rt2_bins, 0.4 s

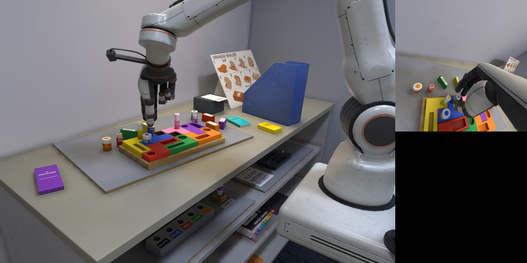R 634 115 859, 3 -1 -100, 71 -71 3, 23, tips 21 44 177, 34 88 178, 9 88 178, -14 57 93, -30 56 83. Base. Camera 13 748 1158, 53 -76 -36, -81 -58 3

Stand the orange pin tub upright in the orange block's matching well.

0 128 128 133 128 128 128 212 128 128 128 128 128 128 128 128 128 128 128 129 128 128 129 128 128 128
